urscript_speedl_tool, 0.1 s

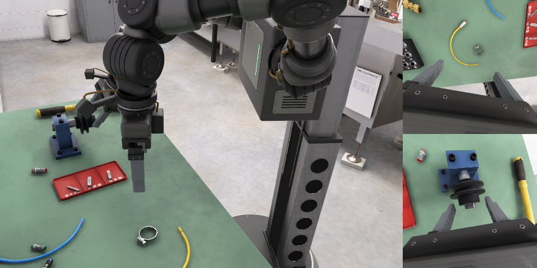R -321 558 998, -58 81 0, -44 -31 84, 66. L -99 406 541, 0 100 0, -10 0 99, 110. Camera 653, 2 52 85, 100 -4 0

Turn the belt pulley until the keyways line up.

speedl(in_tool([0.004, 0.000, 0.034, -0.06, -0.02, -0.04]), a=5) # right
rq_move(103) # right
speedl(in_tool([0.000, 0.000, 0.000, 0.00, 0.00, 0.00]), a=5) # left
rq_move(0) # left
